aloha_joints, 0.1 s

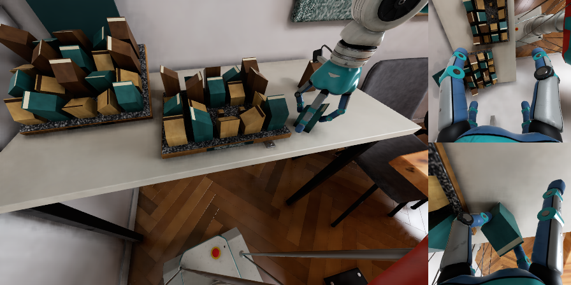R joints 34 80 -60 122 -112 70 28, 325 -382 45, 1 -1 -100, -91 -42 -1, 39, tips 0 -26 123, 92 0 112, 0 26 123, -94 0 111. L joints 129 26 -84 53 -53 106 -95, 448 14 516, 0 0 -100, -89 -45 0, 126, tips 0 73 123, 73 0 123, 0 -73 123, -73 0 123. Torso joints 493. Base. Head -23 50. Camera 147 -30 282, 59 -25 -77, -39 -92 0
[2.247, 0.455, -1.471, 0.932, -0.928, 1.846, -1.661, 1.00, 0.000, 0.073, 0.123, 0.073, 0.000, 0.123, 0.000, -0.073, 0.123, -0.073, 0.000, 0.123, 0.590, 1.398, -1.048, 2.129, -1.950, 1.214, 0.481, 0.31, 0.000, -0.026, 0.123, 0.092, 0.000, 0.112, 0.000, 0.026, 0.123, -0.094, 0.000, 0.111, 0.493, 0.000, 0.000, 0.000, -0.397, 0.871]

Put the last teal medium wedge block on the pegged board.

[2.247, 0.456, -1.470, 0.934, -0.928, 1.845, -1.660, 1.00, 0.000, 0.073, 0.123, 0.073, 0.000, 0.123, 0.000, -0.073, 0.123, -0.073, 0.000, 0.123, 0.609, 1.411, -1.068, 2.136, -1.943, 1.205, 0.486, 0.18, 0.000, -0.003, 0.110, 0.088, 0.000, 0.115, 0.000, -0.007, 0.103, -0.089, 0.000, 0.115, 0.494, 0.000, 0.000, 0.000, -0.396, 0.870]
